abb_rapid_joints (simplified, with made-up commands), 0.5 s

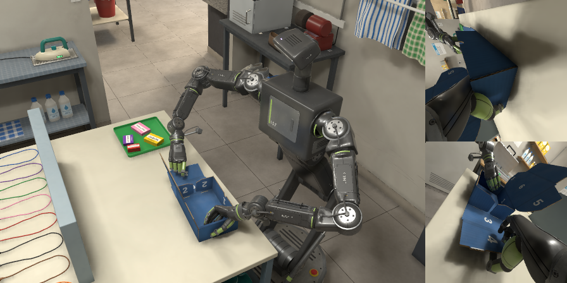R joints 50 75 -77 105 125 -29 -66, 420 -254 19, 13 24 -96, 48 84 27, 28, tips 16 17 107, 16 76 107, 6 43 74, -10 40 66, -21 39 60. L joints 54 48 -78 108 48 -29 -57, 511 89 28, 79 -7 -61, 21 96 17, 5, tips 15 -33 124, 21 -54 125, 4 -52 124, -12 -50 122, -27 -52 109. Torso joints 458. Base. Camera 1084 893 1180, -47 -65 -60, -81 59 0
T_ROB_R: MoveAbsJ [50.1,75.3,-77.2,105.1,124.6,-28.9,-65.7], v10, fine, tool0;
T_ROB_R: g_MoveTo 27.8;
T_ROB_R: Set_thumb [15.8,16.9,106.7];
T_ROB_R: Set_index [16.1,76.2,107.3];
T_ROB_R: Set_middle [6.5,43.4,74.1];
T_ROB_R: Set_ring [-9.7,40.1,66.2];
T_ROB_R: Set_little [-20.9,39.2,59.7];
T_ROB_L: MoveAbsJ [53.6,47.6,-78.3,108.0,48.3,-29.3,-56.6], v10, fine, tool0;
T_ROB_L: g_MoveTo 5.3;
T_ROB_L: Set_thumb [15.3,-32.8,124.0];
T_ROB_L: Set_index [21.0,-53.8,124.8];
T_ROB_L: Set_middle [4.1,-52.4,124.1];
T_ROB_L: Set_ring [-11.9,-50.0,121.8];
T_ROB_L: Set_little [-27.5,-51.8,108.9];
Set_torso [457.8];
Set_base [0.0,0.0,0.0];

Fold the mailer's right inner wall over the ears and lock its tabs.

T_ROB_R: MoveAbsJ [44.3,77.4,-68.4,109.5,150.3,-25.9,-86.5], v200, fine, tool0;
T_ROB_R: g_MoveTo 27.4;
T_ROB_R: Set_thumb [16.6,17.7,106.5];
T_ROB_R: Set_index [16.4,76.1,108.0];
T_ROB_R: Set_middle [6.5,43.4,74.2];
T_ROB_R: Set_ring [-9.8,40.2,65.3];
T_ROB_R: Set_little [-20.7,39.2,59.8];
T_ROB_L: MoveAbsJ [51.1,47.1,-77.2,107.9,43.3,-28.9,-54.8], v20, fine, tool0;
T_ROB_L: g_MoveTo 0.0;
T_ROB_L: Set_thumb [15.9,-45.7,119.3];
T_ROB_L: Set_index [20.1,-47.8,122.6];
T_ROB_L: Set_middle [4.3,-50.6,123.2];
T_ROB_L: Set_ring [-11.7,-48.7,121.3];
T_ROB_L: Set_little [-27.6,-51.8,108.9];
Set_base [0.0,0.2,0.0];
